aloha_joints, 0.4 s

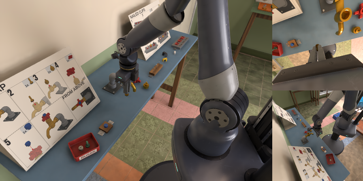R joints 39 32 104 0 44 -9, 356 -240 124, 0 0 -100, -50 -86 0, 6. Torso joints 548. Camera 352 394 686, -4 -75 -66, -100 1 6
[0.682, 0.556, 1.812, 0.003, 0.769, -0.156, 0.06, 0.548]

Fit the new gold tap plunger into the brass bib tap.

[0.783, 0.561, 1.624, 0.003, 0.957, -0.256, 0.00, 0.548]
